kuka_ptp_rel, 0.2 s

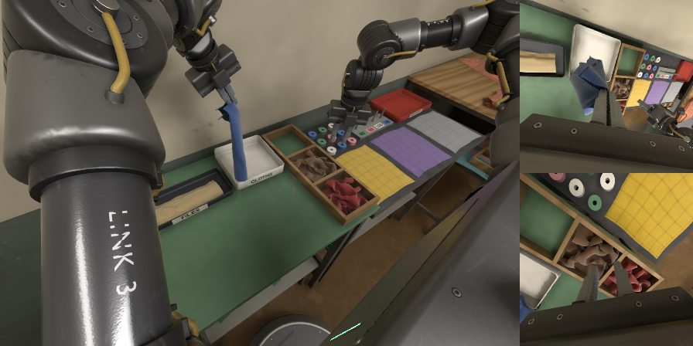R joints 123 52 -131 113 -70 13 11, 467 -402 147, 0 0 -100, -71 -71 0, 26. L joints 116 -10 -116 48 -52 50 -17, 628 -104 295, -1 -44 -90, -8 -90 44, 3. Torso joints 754. Base. Camera 161 175 615, 52 -43 -74, -60 -80 5

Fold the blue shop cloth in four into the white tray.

R: PTP_REL {A1 -0.05, A2 0.03, A3 -0.04, A4 -0.14, A5 0.03, A6 0.02, A7 -0.16}
L: PTP_REL {A1 -0.12, A2 -0.28, A3 -0.30, A4 -0.47, A5 0.13, A6 0.26, A7 -0.05}
L: GRIP(5.3)
